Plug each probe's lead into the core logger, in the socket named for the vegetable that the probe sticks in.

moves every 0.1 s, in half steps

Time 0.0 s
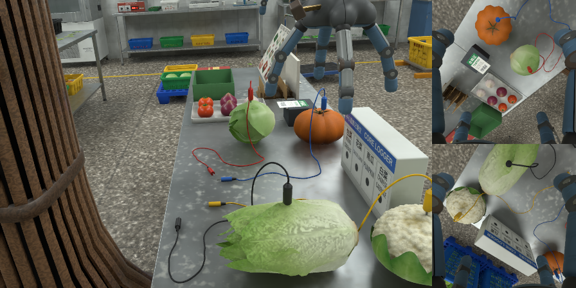C524 R552550424500600500506500600196t500390679i609500679m500609679r391500679e488492505 L565529572500600500494500400195t500610679i610500679m500390679r390500679e483473634

R498498498 L496498498
R496500500t500506500i494500500m500494500r506500500
R494500504t500512500i489500500m500489500r511500500
R490500512t500511500i489500500m500489500r511500500
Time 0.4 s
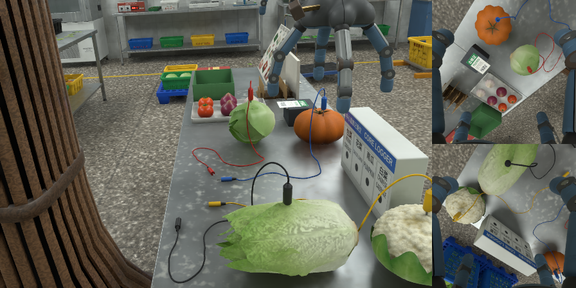C524 R551551425500600500506500600182t500400679i601500679m500601679r399500679e487493506 L565529572500600500494500400195t500610679i610500679m500390679r390500679e483473634

R486502520500502500500t500508500i489500500m500489500r511500500
R482510528498506502500t500506500i489500500m500489500r511500500
R478516534496508506500t500505500i489500500m500489500r511500500
R478522536494508506500t500506500i489500500m500489500r511500500
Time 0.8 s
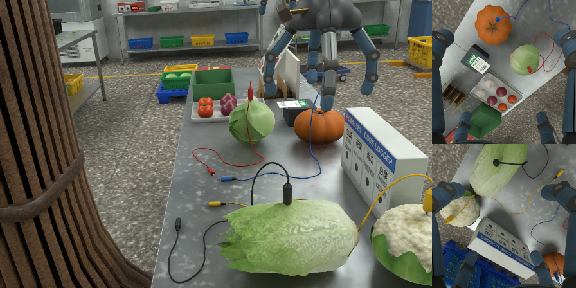C524 R548553432497600497510503599160t500408679i587500679m500587679r413500679e482495510 L565529572500600500494500400195t500610679i610500679m500390679r390500679e483473635

R478526534494510506500t500507500i489500500m500489500r511500500
R478528532496512508500t500508500i489500500m500489500r511500500e476516516
R480530532496512508500t500508500i489500500m500489500r511500500
R480530532494514508500t500508500i489500500m500489500r511500500
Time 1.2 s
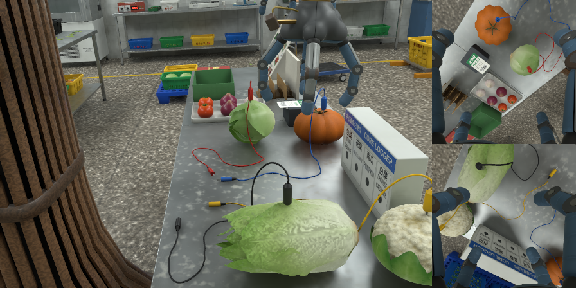C524 R543560440491599494519508598137t500418679i574500679m500574679r426500679e475500515 L565529572500600500494500400195t500610679i610500679m500390679r390500679e483473634

R478530532494514510500t500509500i489500500m500489500r511500500
R480530530496512508500t500509500i488500500m500488500r512500500
R480530530496512508500t500509500i488500500m500488500r512500500
R480530530496512508500t500510500i488500500m500488500r512500500
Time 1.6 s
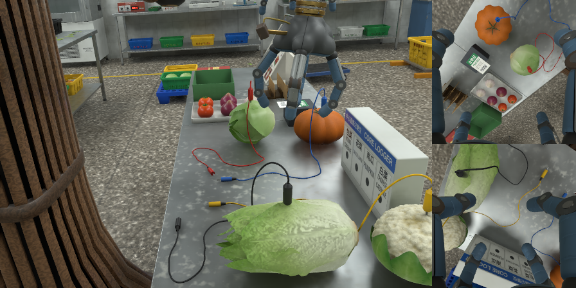C524 R539567447484598491528514595111t500429679i560500679m500560679r440500679e470505518 L565529572500600500494500400195t500610679i610500679m500390679r390500679e483473634

R480530532496512508500t500511500i487500500m500487500r513500500
R480530532498512510500t500512500i487500500m500487500r513500500e484510508
R480530532498512510500t500512500i487500500m500487500r513500500e490508504
R480530532498510508500t500513500i487500500m500487500r513500500e488512504
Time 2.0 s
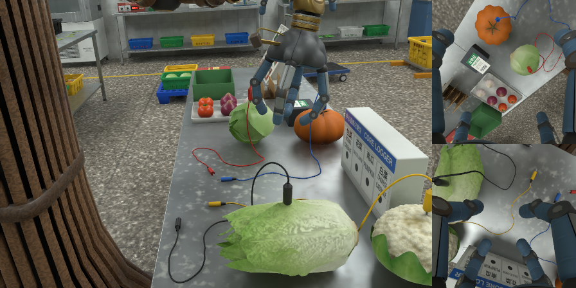C524 R535574455476597490536518592081t500444679i545500679m500545679r455500679e466508520 L565529572500600500494500400195t500610679i610500679m500390679r390500679e483473634

R480530532498510508500t500513499i487500499m500487499r513500499e488514504
R480530532498512508500t500513499i486500499m500486499r514500499e492502504
R482530534498512508500t500513500i489500500m500489500r511500500e498476506
R483530536498510508500t500512500i495500500m500495500r505500500e498476506
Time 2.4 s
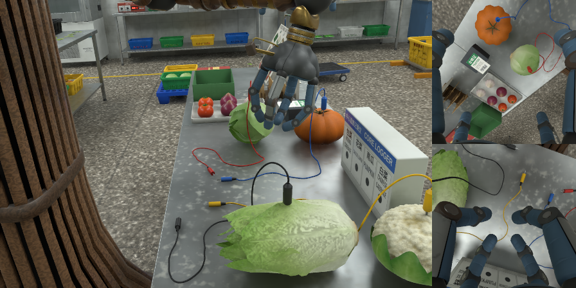C524 R531581463469595490542523588049t500461679i530500679m500530679r470500679e463508521 L565529572500600500494500400195t500610679i610500679m500390679r390500679e483473634

R483530536498510508500t500512500i496500500m500496500r504500500e494496504
R482528534498510508500t500503499i493500498m500493498r507500498
R482528534498510508500t500512494i478500489m500478489r522500489
R482530534498510506500t500504500i501500500m500501500r499500500
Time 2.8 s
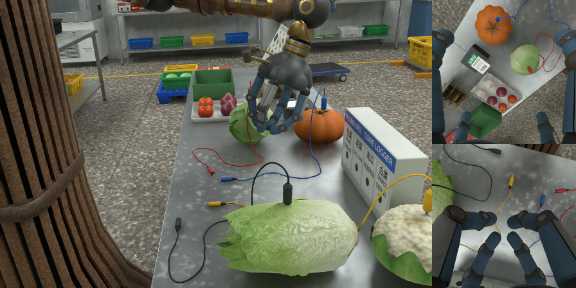C524 R528588471463592491547528584024t500473676i516500674m500516674r484500674e461508522 L565529572500600500494500400195t500610679i610500679m500390679r390500679e483473634

R484530536500510506500t500508498i492500496m500492496r508500496
R484530536500510508500t500514493i483500490m500483490r517500490
R485530536500510508500t500497502i506500503m500506503r494500503
R485530536500510506500t500493505i514500507m500514507r486500507
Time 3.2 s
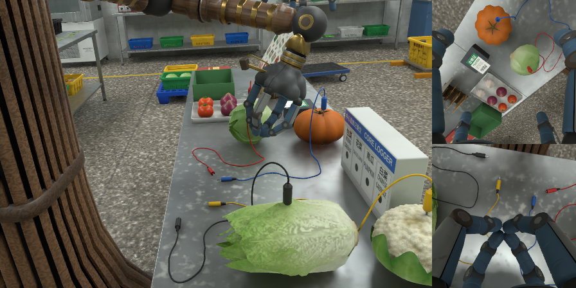C524 R524595480457590493552531580018t500478675i516499674m500516674r484499674e459511523 L565529572500600500494500400195t500610679i610500679m500390679r390500679e483473634

R484530536500510506500e502504498
R484530536500508506500e508502496
R486530534500508506500
R486532534500508506500
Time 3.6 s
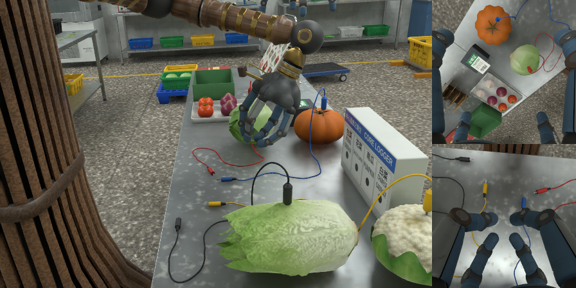C524 R521602488452587495555535576035t500473679i527500679m500527679r473500679e459512522 L565529572500600500494500400195t500610679i610500679m500390679r390500679e483473634

R487532536502508506500
R486532536502508504500
R486534534500508504500
R486536530500506504500
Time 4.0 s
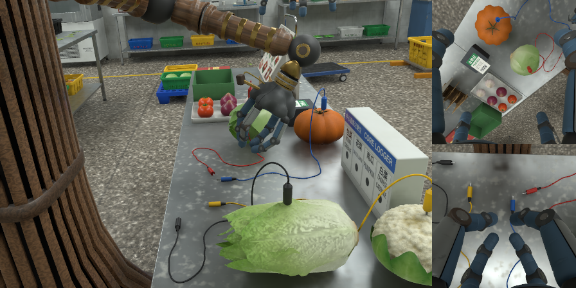C524 R519609496448585498558537572035t500473679i527500679m500527679r473500679e459515522 L565529572500600500494500400195t500610679i610500679m500390679r390500679e483473634

R486534526502504502500
R486532520502502502500
R488528514e502506496
R490524508
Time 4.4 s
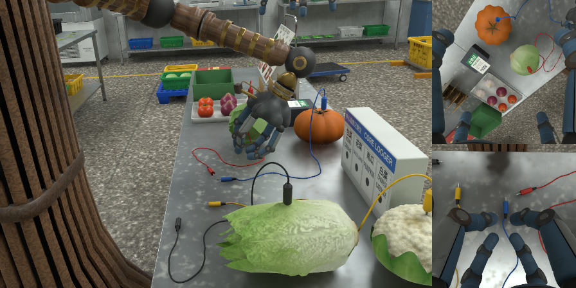C524 R516617501447585499558538572035t500473679i527500679m500527679r473500679e458518521 L565529572500600500494500400195t500610679i610500679m500390679r390500679e483473634

R488518504
R488512500
R492508498
hold
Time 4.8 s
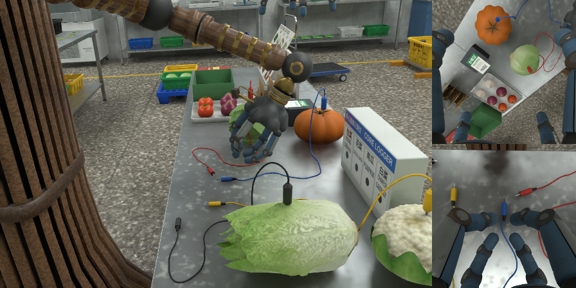C524 R515620501447585499558538572035t500473679i527500679m500527679r473500679e457520521 L565529572500600500494500400195t500610679i610500679m500390679r390500679e483473634

R498500498
Rt500501500i499500500m500499500r501500500
Rt500506497i493500497m500493497r507500497
Rt500502500i498500500m500498500r502500500
Rt500505498i493500497m500493497r507500497
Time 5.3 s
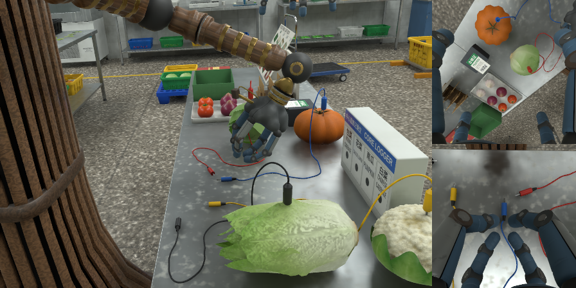C524 R515620501447585499558538572028t500476678i523500678m500523678r477500678e457520521 L565529572500600500494500400195t500610679i610500679m500390679r390500679e483473634

Rt500509496i487500494m500487494r513500494
Rt500499501i502500501m500502501r498500501
hold
Rt500494503
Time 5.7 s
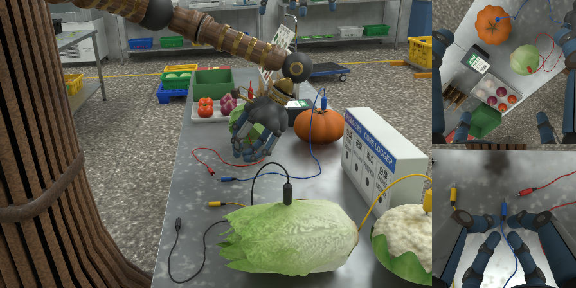C524 R515620501447585499558538572027t500476679i522500678m500522678r478500678e457520521 L565529572500600500494500400195t500610679i610500679m500390679r390500679e483473634

hold
R496498498
R496498496
hold
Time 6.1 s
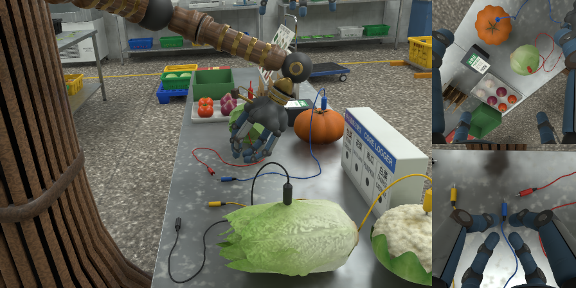C524 R515619501447585499558538572029t500475679i524500679m500524679r476500679e457520521 L565529572500600500494500400195t500610679i610500679m500390679r390500679e483473634

hold
R494500498t500501500
R482510498t500502499i498500499m500498499r502500499
R470524498t500505498i493500497m500493497r507500497
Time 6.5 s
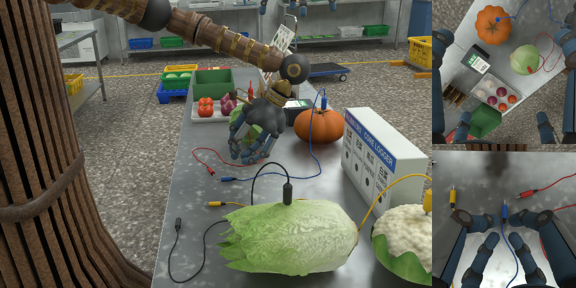C524 R512621501447585499558538572027t500477678i524500678m500524678r476500678e456520522 L565529572500600500494500400195t500610679i610500679m500390679r390500679e483473634

R456534499500502498500t500501500i499500500m500499500r501500500
R448542499t500503499i497500499m500496499r503500499
R458548499t500503498i496500498m500496498r504500498e480522500
R474550498t500499501i502500502m500502502r498500502
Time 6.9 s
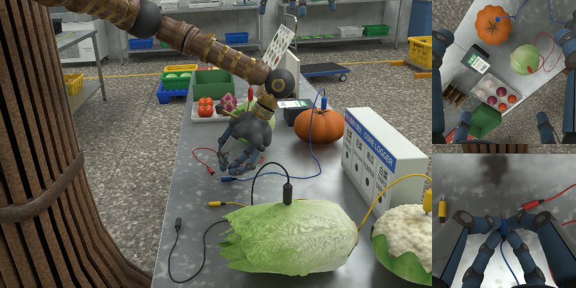C524 R503631501447585499559537571018t500481677i519500676m500518676r481500676e449525523 L565528572500600500494500400195t500610679i610500679m500390679r390500679e483473634

R488538500i503500502m500504502r497500502 L500498496
R496524498t500497502m500504502
R498514498
R498512498
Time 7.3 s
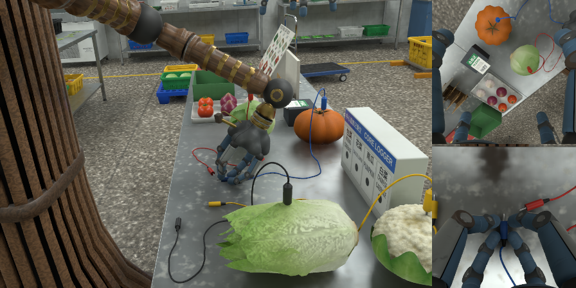C524 R503637501447585499559537571024t500478679i522500679m501522678r478499678e449528522 L566529572500600500494500400195t500610679i610500679m500390679r390500679e483473634

hold
hold
Rm498503502r497502502
Rt500503500i498500500m498501502r500502502
Rt500505500i495500500m499498501r499502501
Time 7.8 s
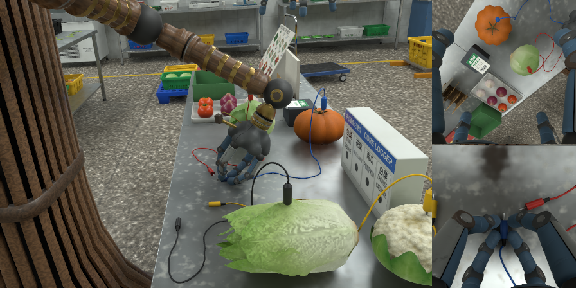C524 R503637501448585499559537571022t500479679i522500679m501520678r480498678e449529521 L565529572500600500494500400195t500610679i610500679m500390679r390500679e483473634

R498504498t500505500m499502501r497502501
Rt500501499i499500499m498500500r500502500
R498504498t500502498i496500497m498497498r505502498
Rt500503498i495500497m498495498r506502498
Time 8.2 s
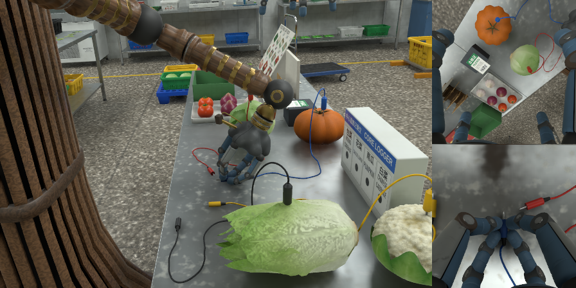C524 R503637501448585499559537571016t500483678i517500677m502518677r482498677e449529521 L565529572500600500494500400195t500610679i610500679m500390679r390500679e483473634

hold
Ri498500499
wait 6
R498498498
R498492498
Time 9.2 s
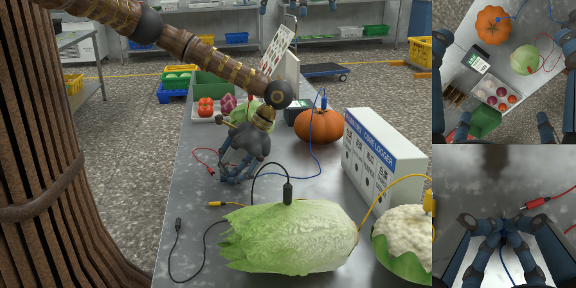C524 R503638501447585499559537571012t500485677i514500676m503517677r483497677e449529521 L565529572500600500494500400195t500610679i610500679m500390679r390500679e483473634

R498486498
R498478500
R498474500
R498468498
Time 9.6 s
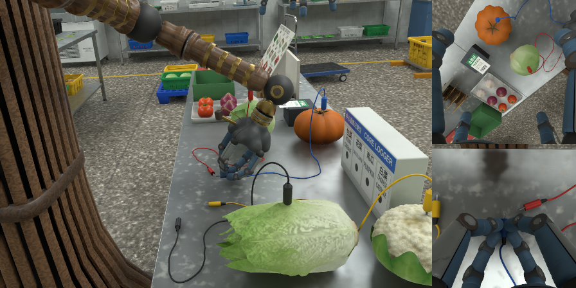C524 R503634501448585500559537571013t500485677i514500676m503517677r483497677e448527522 L565529572500600500494500400195t500610679i610500679m500390679r390500679e483473634

R498466498e504480506
R498470498e506480506
R498476498
R498486498
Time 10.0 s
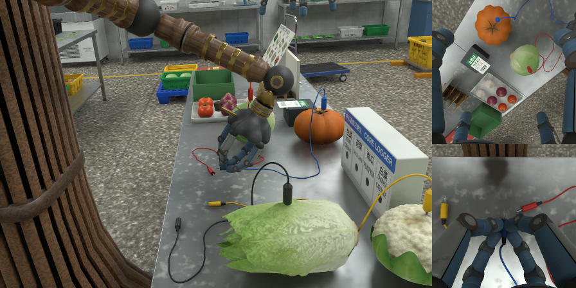C524 R503628501448585500560537571013t500485677i514500676m503517677r483497677e448523524 L565529572500600500494500400195t500610679i610500679m500390679r390500679e483473634

hold
hold
R498490498500504500500
R498482500500512500500
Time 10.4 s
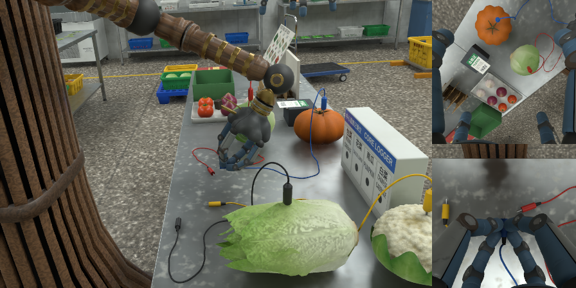C524 R503626501447585500560537571013t500485677i514500676m503517677r483497677e448523524 L565529572500600500494500400195t500610679i610500679m500390679r390500679e483473634

R500480502500524500500
R504482504500534500500
R506484504500544500500
R508488504500550500500e532470496
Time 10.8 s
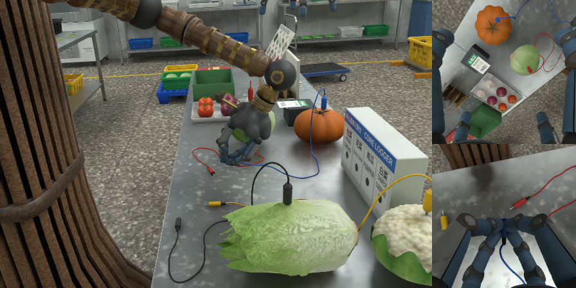C524 R504622503449585513576537553013t500485677i514500676m503517677r483497677e450518525 L565529572500600500494500400195t500610679i610500679m500390679r390500679e483473634

R512490504500552500500
R514492504500552500500
R516492502502552500500
R518494500502552500500
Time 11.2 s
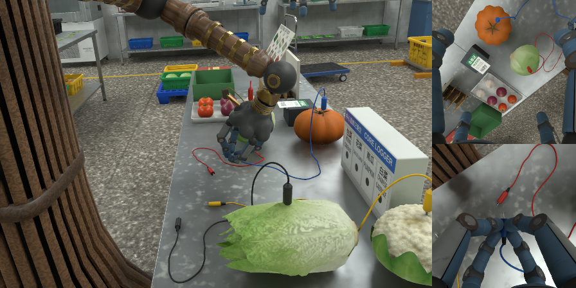C524 R508621505458585532591538519013t500485677i514500676m503518677r483497677e455512524 L565529572500600500494500400195t500610679i610500679m500390679r390500679e483473634

R520494498500552500500e524472496
R520494498500552500500e522470496
R524496496500552500500e520472496
R526498492500550500500
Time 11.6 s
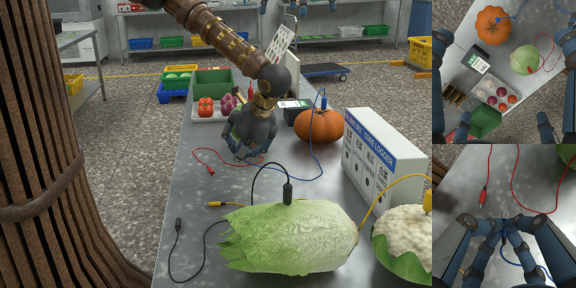C524 R514620505473585546591538482013t500485677i514500676m503518677r483497677e460505524 L565528572500600500494500400195t500610679i610500679m500390679r390500679e483473634

R528496492500550498500
R530496488500552498500
R528498486500552500500
R530498484500552500500e514474496
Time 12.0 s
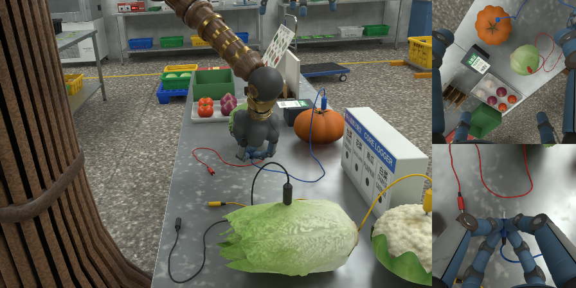C524 R521620503493585552577538449013t500485677i514500676m503518677r483497677e462501523 L565529572500600500494500400195t500610679i610500679m500390679r390500679e483473634

R530498482500552498500e516472494
R532498478500552498500
R532500474498550500500
R530500474498550500500e492498504
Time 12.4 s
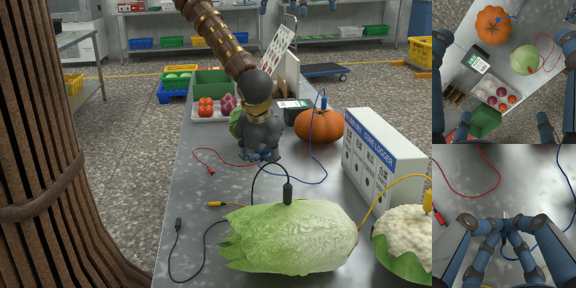C524 R530620499514585551551538423013t500485677i514500676m503518677r483497677e465495522 L565529572500600500494500400195t500610679i610500679m500390679r390500679e483473634

R530500472500552498500e480508510
R530500470500552498500e486498508
R532500466498552498500e488498506
R531500464498552498500e478508510
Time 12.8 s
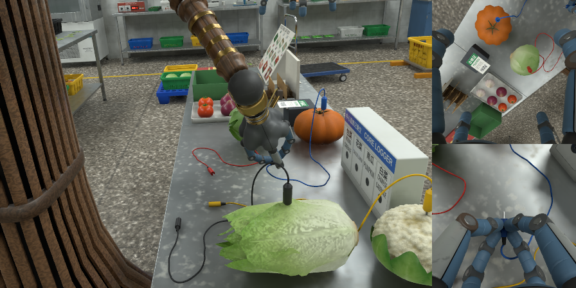C524 R538620492533585541517538409013t500485677i514500676m503518677r483497677e462495524 L565528572500600500494500400195t500610679i610500679m500390679r390500679e483473634

R529502462500550498500e484506508
R529502462500550500500e484506508
R531502458498552500500e484512506
R533502456498552498500
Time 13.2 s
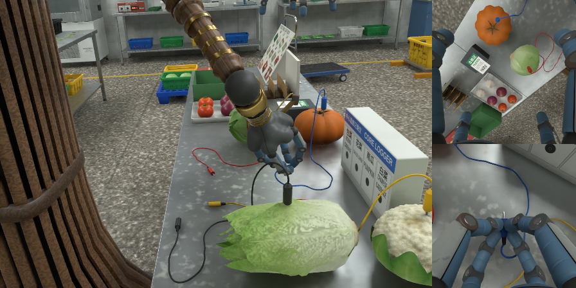C524 R545621482545585525480537409013t500485677i514500676m503518677r483497677e459496525 L565529572500600500494500400195t500610679i610500679m500390679r390500679e483473634

R533502456498550498500
R537504453498550498500
R547506449498546498500e540486479
R555506453500538500500e540504477
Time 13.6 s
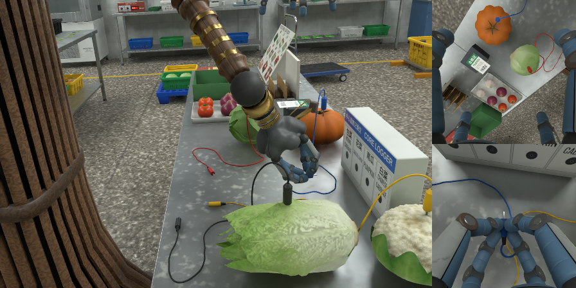C524 R555622472552585506449537423013t500485677i514500676m503518677r483497677e464492523 L565529572500600500494500400195t500610679i610500679m500390679r390500679e483473634

R561506463500522500500e544514473
R564506475e546512471
R556504485e546508469
R544502491
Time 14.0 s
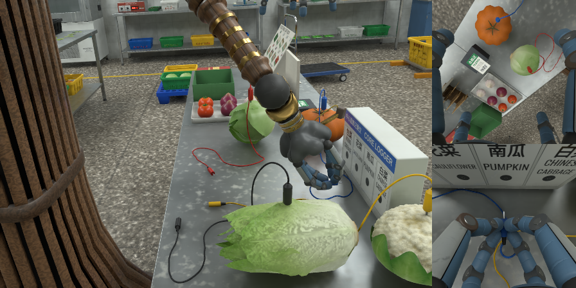C524 R569624465552585501441537428013t500485677i514500676m503518677r483497677e474494517 L566528572500600500494500400195t500610679i610500679m500390679r390500679e483473634

R528500496
R516500498
hold
hold
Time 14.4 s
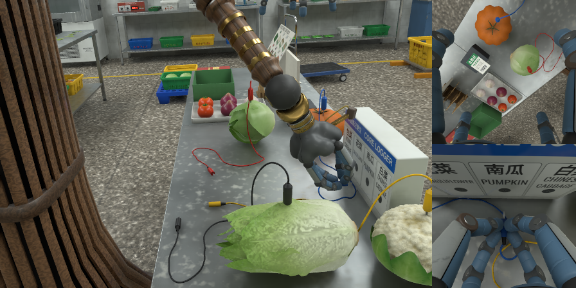C524 R574625465552585501441537428013t500485677i514500676m503518677r483497677e477495514 L565529572500600500494500400195t500610679i610500679m500390679r390500679e483473634

hold
R498498498
hold
hold
hold
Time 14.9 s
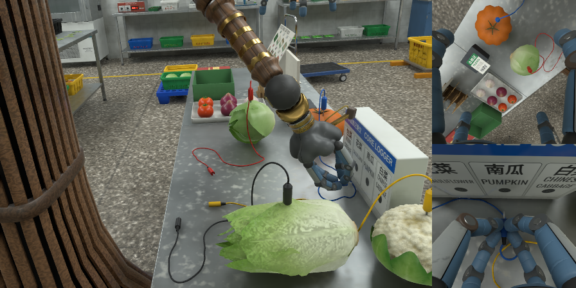C524 R573625465553585501441537428013t500485677i514500676m503518677r483497677e477495514 L565529572500600500494500400195t500610679i610500679m500390679r390500679e483473634

R508498498e508504494
R520498498e510512492
R526498498e506518494
R526498498500502498500
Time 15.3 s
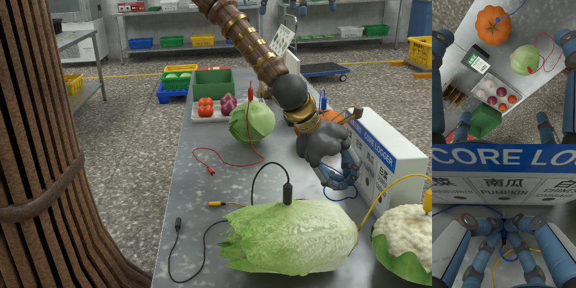C524 R578624465553585501441537428013t500485677i514500676m503518677r483497677e478497514 L565529572500600500494500400195t500610679i610500679m500390679r390500679e483473634

R522496500
R512498498
R504498498
R500498498
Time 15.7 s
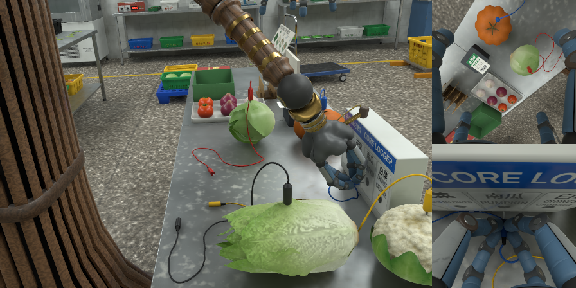C524 R581624465553585501441538428013t500485677i514500676m503518677r483497677e479497512 L565529572500600500494500400195t500610679i610500679m500390679r390500679e483473634

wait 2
R500498498
R504498498
R506498498500502500500
R506498500
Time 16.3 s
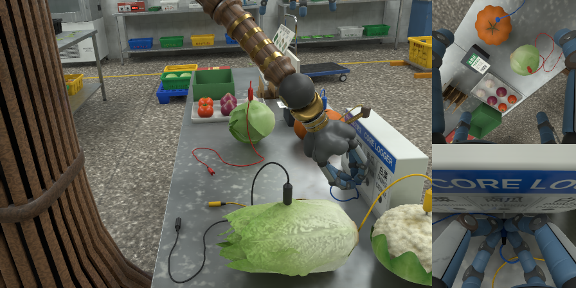C524 R582624465553585500441537429013t500485677i514500676m503518677r483497677e480497512 L565529572500600500494500400195t500610679i610500679m500390679r390500679e483473634

R506498500
R504498498
hold
R498498498
